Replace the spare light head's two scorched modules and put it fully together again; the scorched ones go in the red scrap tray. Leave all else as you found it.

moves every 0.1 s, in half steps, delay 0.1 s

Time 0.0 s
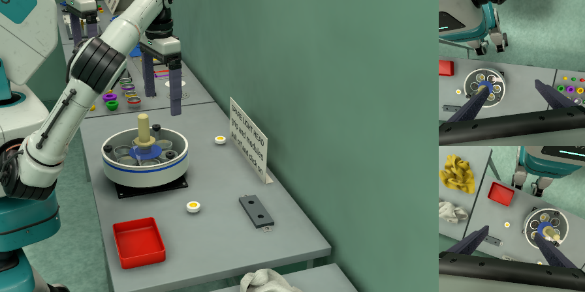C528 R460637556500600500446500584128e440587485 L396633635500600500446500584128e327592643

hold
R500494500 L500494500
R500480500e500482500 L500480500e500482500
R500464500e500464500 L500464500e500464500
R500454500e500456500 L500454500e501456498
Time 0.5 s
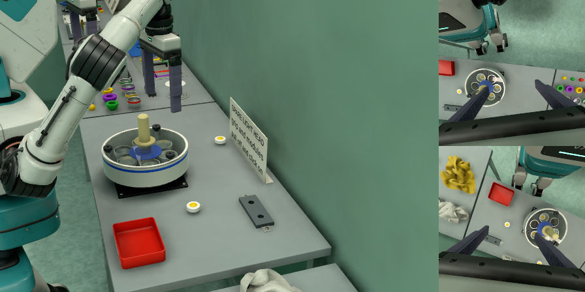C528 R460633556500600500446500584128e440583485 L396628635500600500446500584128e327588643

R500452500e499458502 L500452500e503456497
R500456500e499460502 L500456500e501458498
R500464500e501460498 L500464500e499462502
R500478500e503466497 L500478500e496468505
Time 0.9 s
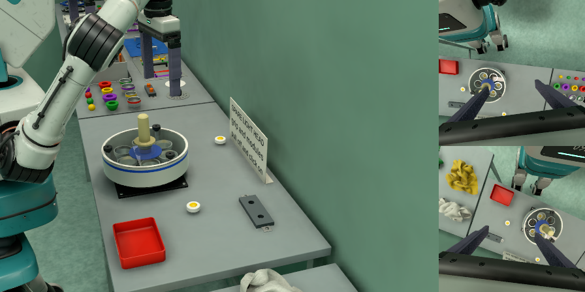C528 R460623556500600500446500584128e440574486 L396618635500600500446500584128e327579642

hold
hold
hold
hold
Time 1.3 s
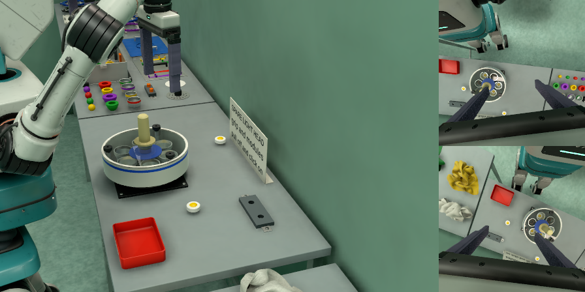C528 R461622556500600500446500584128e440572485 L396618635500600500446500584128e327577643

hold
B500500496
B500500484
B500500467
R501500496 B500500451
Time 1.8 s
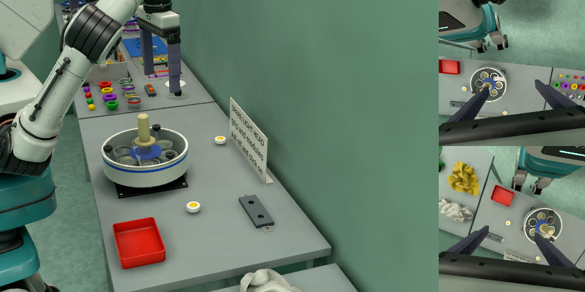C528 R461622552500600500449500586128e437572481 L400618634500600500449500586128e332577644

L503498497 B500500441
B500500438
B500500441
B500500450
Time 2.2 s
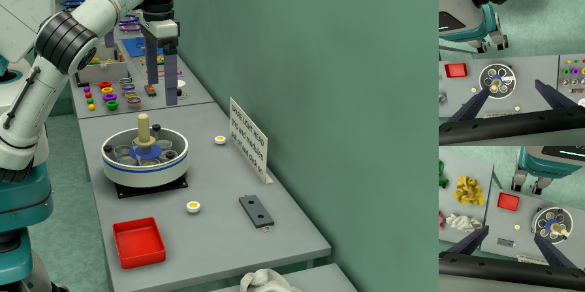C528 R463622532500600500465500594128e426572466 L417617623500600500465500594128e353577646

B500500465
B500500483
R500500503
L497502503
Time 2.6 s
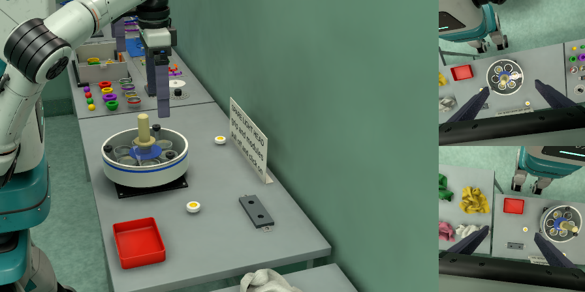C528 R462622522500600500474500596128e421572461 L425617617500600500473500596128e360577645

R500500503
L500500500
hold
hold
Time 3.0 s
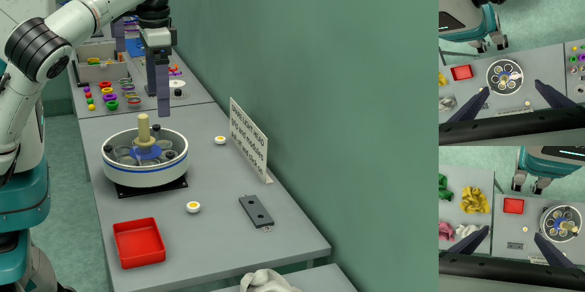C528 R462622523500600500473500596128e422572462 L424617618500600500473500596128e360577646

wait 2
L500500503500498500500
L498498509500496497500
L497496513501494496500
L496494517501492496500e479498501
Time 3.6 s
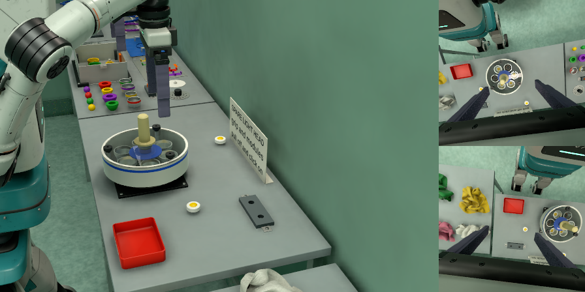C528 R462622523500600500473500596128e422572461 L424617619502600500470500596128e359577646

L494494521499490494500e474496500
L493492525501490493500e469500503
L492492532502488491500e468502505
L489492535500484490500e462502505
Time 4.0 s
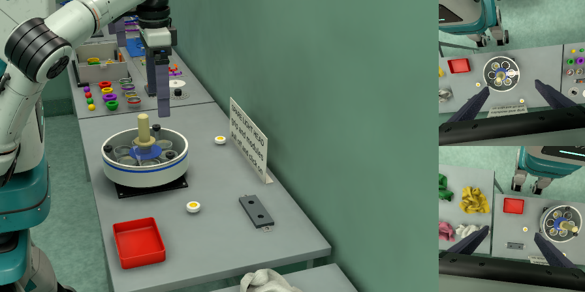C528 R462622523500600500473500596128e422572461 L423616625507600501463502593128e352577647

L487492538499482489500e457504506
L484492541499482489500e454508506
L483492546497482487500e452512508
L482494547497480487500e450514508
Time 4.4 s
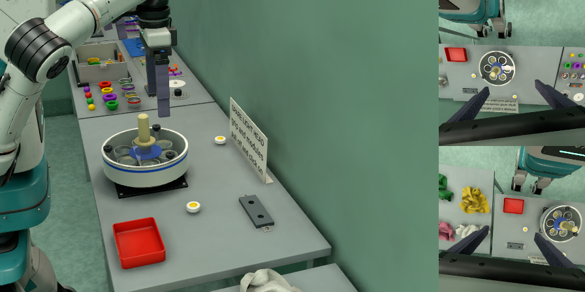C528 R462622523500600500473500596128e422572461 L419614634516599501451508587128e342579649

L478496549496480486500e447518508
L478498549494480485500e444522509
L478502549493480484500e444526512
L478506549493480484500e446532513
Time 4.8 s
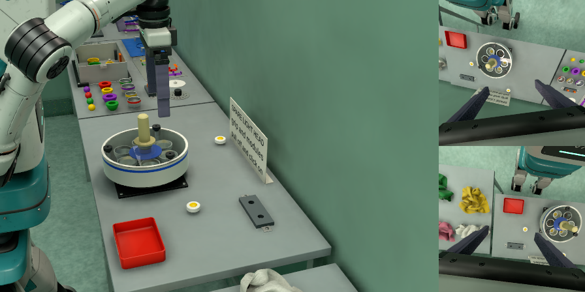C528 R462622523500600500473500596128e422572461 L415614645528596499439518577128e330584651

L478510549493480484500e447538511
L479514545490480484500e450542511
L483518540487482484500e454544512
L488522537485484483500e459548513
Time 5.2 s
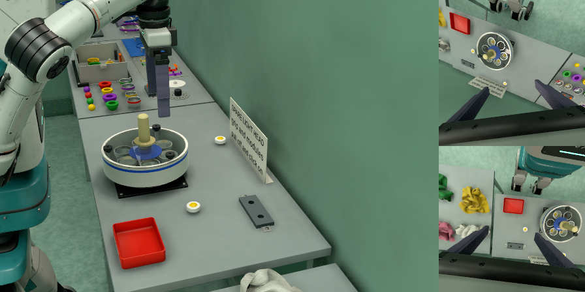C528 R462622523500600500473500596128e422572461 L410617655540591496432533565128e319594654

L492526532485486483500e465554515
L497528526484488485500e471558517
L505530517484492485500e479554516
L512532510484494485500e483558517
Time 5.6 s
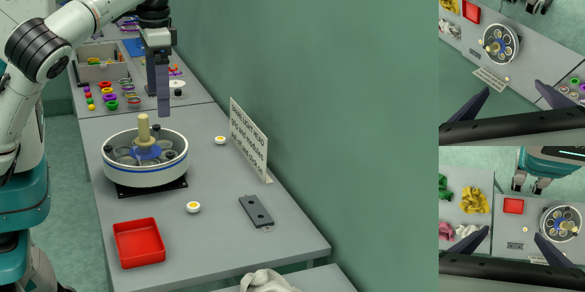C528 R462622523500600500473500596128e422572461 L410623661553584489432550554128e312606658

L519532502484496485500e492560519
L526530493486498486500e502556520
L533528485486502486500e509556520
L538526479487504487500e516552521
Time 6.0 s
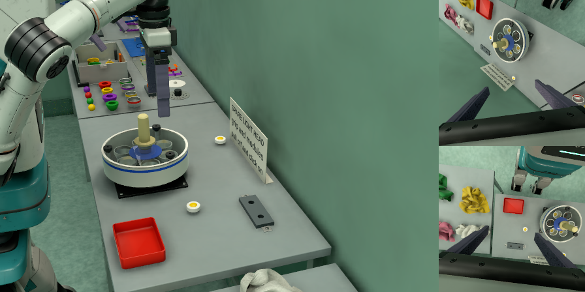C528 R462622523500600500473500596128e422572461 L416629659562576480438563547128e312620662

L537524473490508490500e524550522
L535526469495514493500e529542521
L532532464500518497500e535534521
L531540456502522501500e544530522
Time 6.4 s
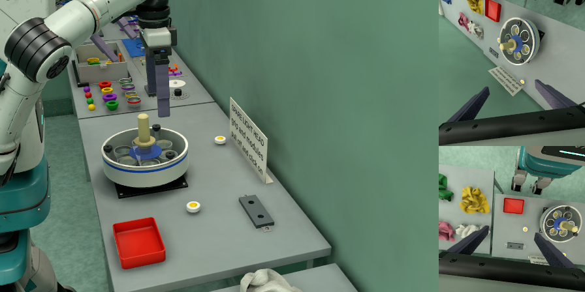C528 R462622523500600500473500596128e422572461 L424636653564571470447569549128e318629667

L531542443501528506500e551524523
L529544433500530510500e558512521
L525542428501530511500
L520538428506528512500e562502512
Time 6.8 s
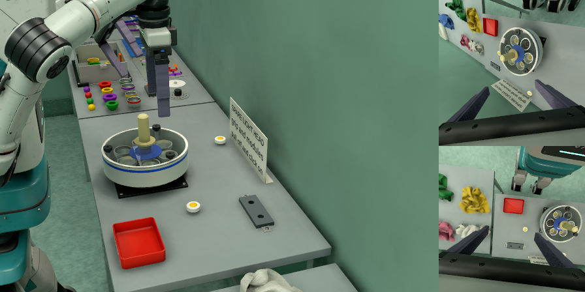C528 R462622523500600500473500596128e422572462 L430645638551575458455565561128e330633671

Re501498498 L513534433508528512500e558488511
L508532439511526512500e553478504
L502532440514528514500e557468503
L499530450516524515500e554464500
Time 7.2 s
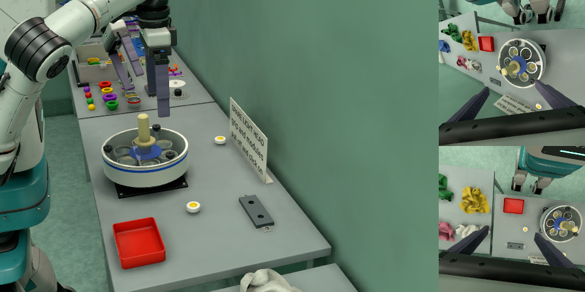C528 R462622523500600500473500596128e422572461 L432652625535583456463556574128e343629673

L495528465517520514500e544462497
L491526472520518514500e537462496
L490524481521516512500e532458492
L488522490521514512500e526456490
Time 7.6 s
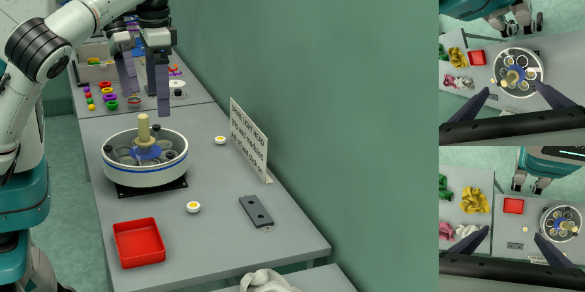C528 R462622523500600500473500596128e422572462 L430658618520591465469540586128e352620672

L486518499520510511500e520458488
L486516504520508511500e514460489
L487514510520506511500e513460487
L487510513518506509500e509460486
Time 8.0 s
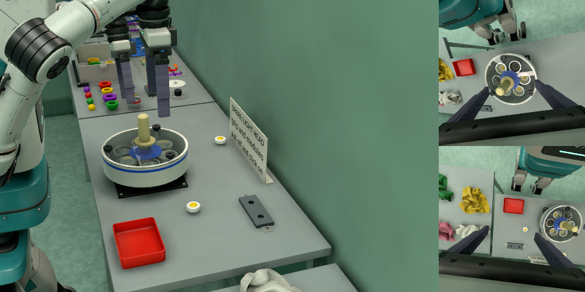C528 R462622523500600500473500596128e422572462 L427662619510597478472523593128e356611669

L486508514517504508500e506464487
L486506517517502508500e503466487
L488504518515502507500e501468486
L489502517513500506500e500474487
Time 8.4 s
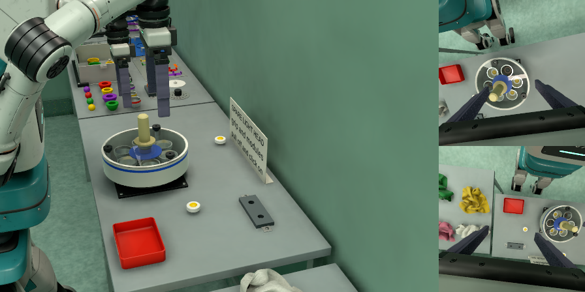C528 R462622523500600500473500596128e422572461 L424663623504599490474510596128e356603666

L489502514512500504500e499478489
L491502514510500503500e499482492
L493500512507500503500e499484492
L495500509506498502500e499488494
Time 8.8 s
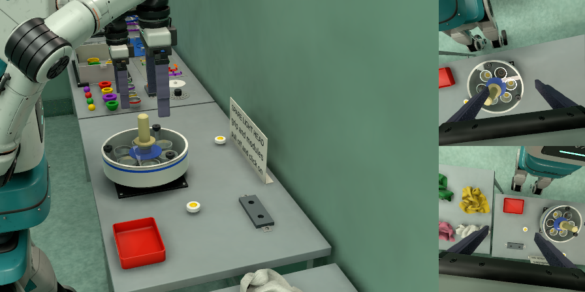C528 R462622523500600500473500596128e422572462 L422664626501600498473502596128e356599664

L498498506e498492496
L497500503502500501500
hold
L500500500
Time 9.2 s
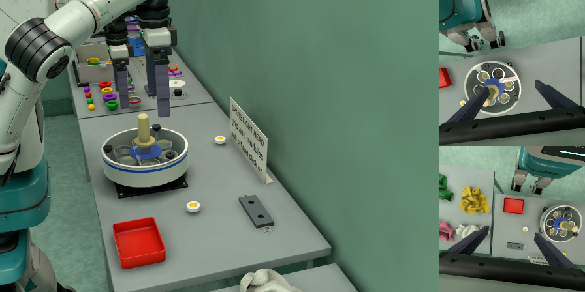C528 R462622523500600500473500596128e422572461 L421664627500600500473500596128e356598663

hold
hold
R505500491 L505494494500500500460
R511500480e511512483 L513490487500500500460e518498497
R519500461e517522470 L525490472500500500460e538500495
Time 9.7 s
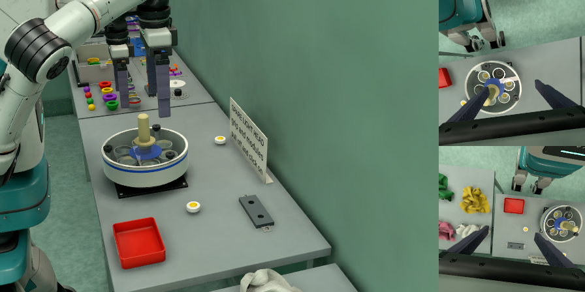C528 R463622521500600500473500596128e423573460 L423662625500600500473500596128e358597663

R530500444e512522463 L538490459e554496487
R540500425e506520458 L551492443
R546502411e502522456 L559498434500500500460
R547502407e501524457 L555504439498500499468
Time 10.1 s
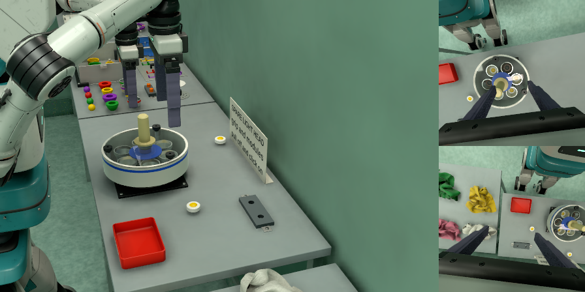C528 R471622505500600500473500596128e424578451 L433661614499600500473499596069e372593656

R547500407e503524461 L545508451
R547498407e504522467 L528510469
R547500407 L515512484
R547500407e515530476 L507508495
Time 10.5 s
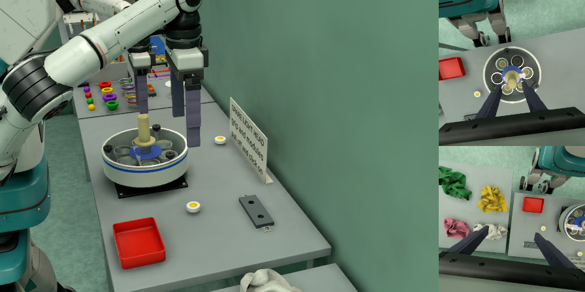C528 R481622484500600501473499596128e425583443 L440663606500600500473500596056e380591651

R547500410
R540500422
R533500437
R522498456
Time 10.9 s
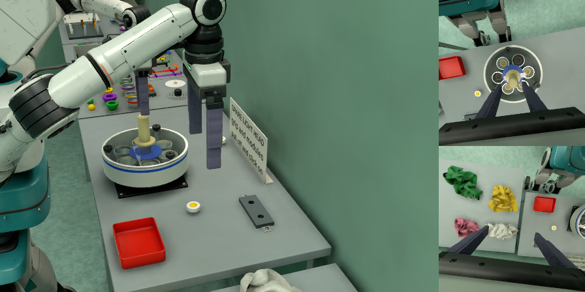C528 R490622466500600501473499596128e428588440 L440663606500600500473500596056e380591651

R513500474
R506500489
hold
hold
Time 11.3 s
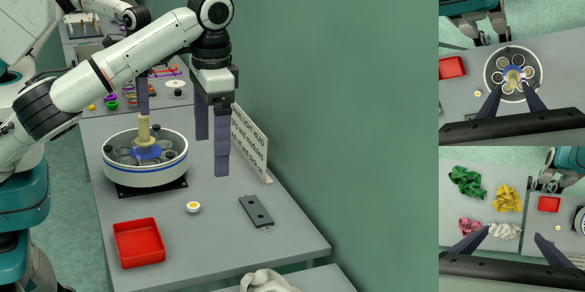C528 R492622463500600500473500596128e429589440 L440663606500600500473500596056e380591651

hold
hold
hold
R502498501
hold
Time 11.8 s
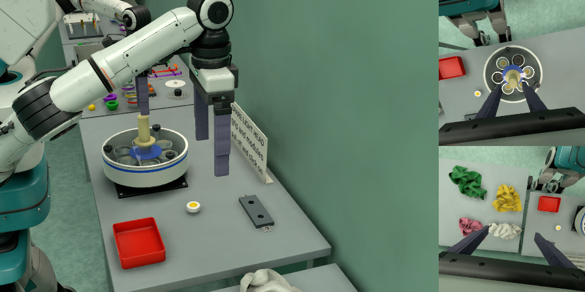C528 R492622463500600500473500596128e429589440 L440663606500600500473500596056e380591651

hold
hold
L500510500
L499520502502500501500
L497528503
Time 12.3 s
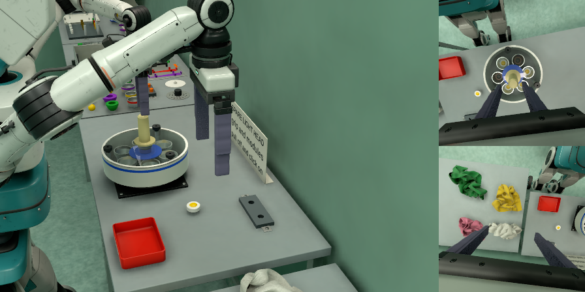C528 R492622463500600500473500596128e429589441 L440665606500600500473500596056e381592651

L496532505
L496536505
L499538502
L500538500
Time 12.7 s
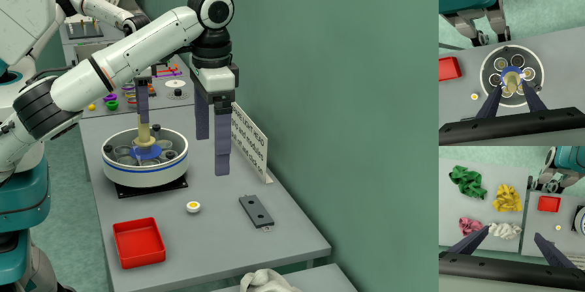C528 R492622463500600500473500596128e429589441 L440672607500600500473500596056e382595653

L500536500
L500534500
L500532500
L498524499
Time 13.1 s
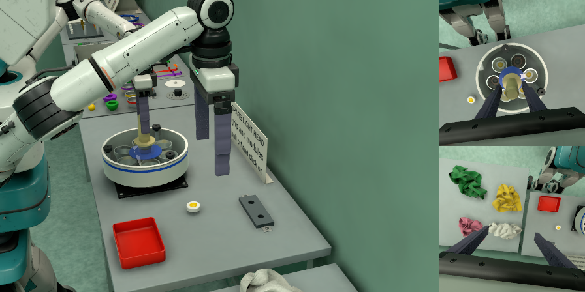C528 R492622463500600500473500596128e429589441 L440680607499600500473500596056e384598654

L500514500
hold
hold
L500500500500500500466
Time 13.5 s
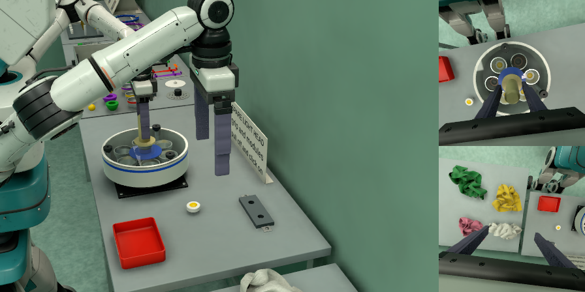C528 R492622463500600500473500596128e429589441 L440683607499600500473500596056e384599654

hold
L500502500
hold
hold
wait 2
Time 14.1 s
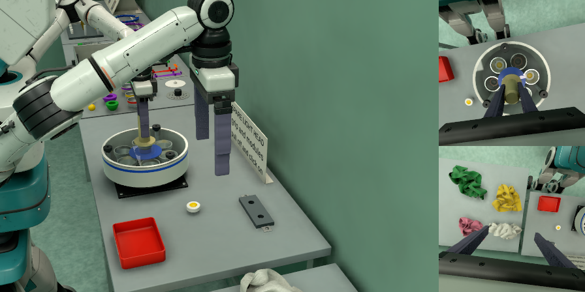C528 R492622463500600500473500596128e429589441 L440683607499600500473499596033e384599654

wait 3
L500492500
L500482500e493488497
L498472499
L498458499
L500460500
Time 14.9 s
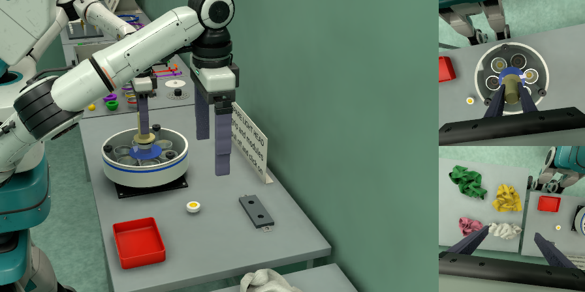C528 R492622463500600500473500596128e429589441 L439678607500600501473499596033e383596653

L503456503
L520462514500496500500
L538472526500492500500
L558488542500486500500e523502488
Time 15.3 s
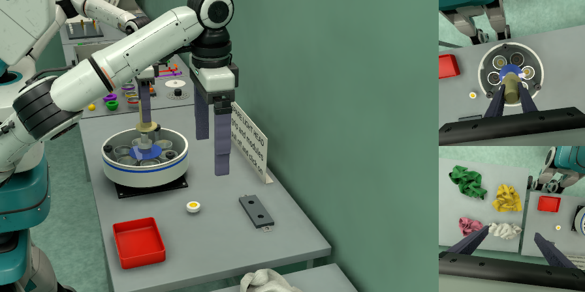C528 R492622463500600500473500596128e429589441 L444670610499600500470500595033e383595652

L577504555500480500500e534508484
L583520560501478498500e542518483
L585530561501476498500e548526482
L583538560501476498500e552530478
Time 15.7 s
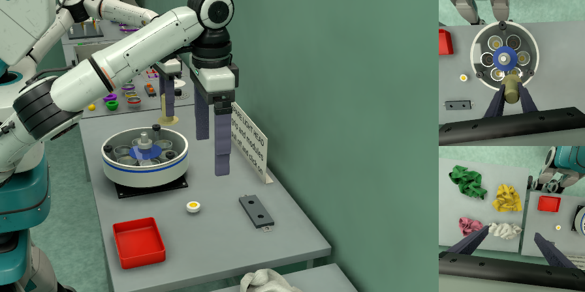C528 R492622463500600500473500596128e429589441 L461673622499600500455500589033e392599649

L581546555501476498500
L577558552503476497500
L567570547503476497500
L554584538501476498500
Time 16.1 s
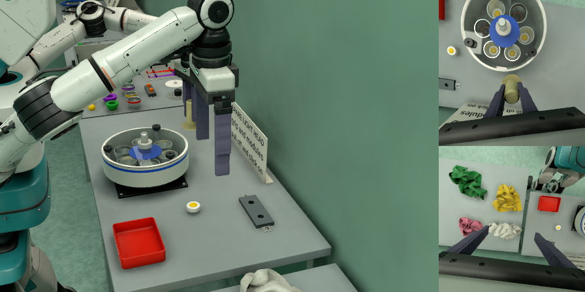C528 R492622463500600500473500596128e429589441 L478686633499600500439500579033e404609643

L540594530501480498500
L525592517501486498500
L512582507501490498500
L503564503
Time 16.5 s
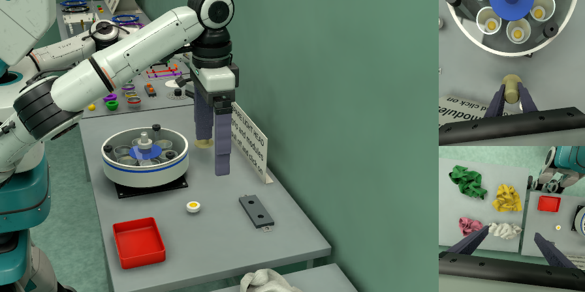C528 R492622463500600500473500596128e429589441 L484705638499600500430499572033e411622640

L500548500
L500532500
L500520500501500498523
L500508500
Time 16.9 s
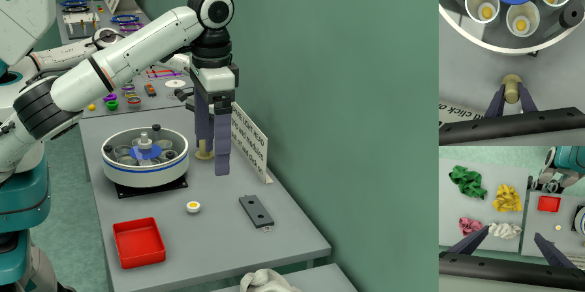C528 R492622463500600500473500596128e429589441 L484713638500600500430500571033e411626640

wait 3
L500500500
hold
hold
L500490500
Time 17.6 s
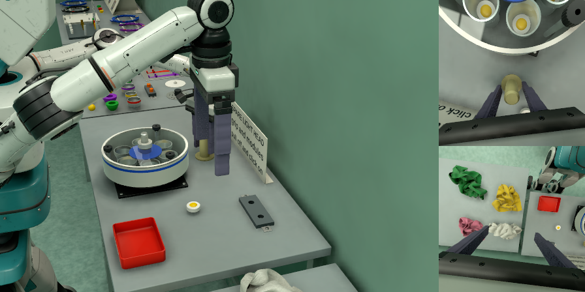C528 R492622463500600500473500596128e429589441 L484713638500600501430499571056e411626640

L500478500
L500460500
L500444500
L500434500
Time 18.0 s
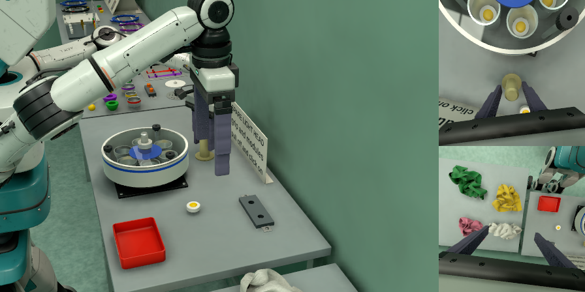C528 R492622463500600500473500596128e429589441 L484707638500600501430500571056e410622640

L493430499499502502484
L471436497499510502500
L448446494500522500500
L424456492500536500500
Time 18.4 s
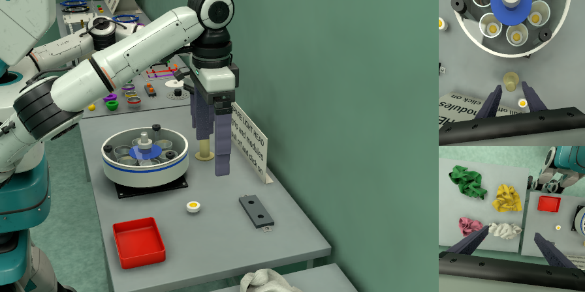C528 R492622463500600500473500596128e429589441 L479693637500600500434500575056e404613645

L408462490499548502500
L401472489499556502500
L402480490500558503500
L414488492500554503500
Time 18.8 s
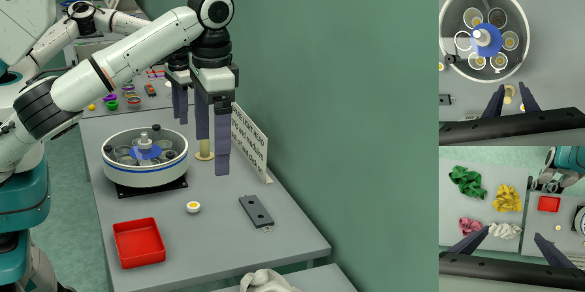C528 R492622463500600500473500596128e429589441 L459685635501600501466500594040e386608658

L428498493499550502500e445500530
L453506495499536502500
L477508497499522502500
L491508498500510503500
